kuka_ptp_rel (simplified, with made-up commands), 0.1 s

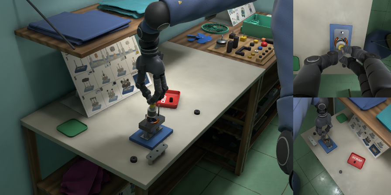R joints 3 137 -4 115 -71 44 -24, 499 -601 182, -7 2 -100, -79 61 7, 0, tips 0 -8 175, 15 11 178, -15 2 175. Torso joints 371. Base. Camera 592 629 904, -5 -86 -50, -100 4 3

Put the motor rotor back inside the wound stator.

PTP_REL {A1 -0.03, A2 -0.03, A3 -0.03, A4 -0.05, A5 -0.01, A6 0.14, A7 -0.06}
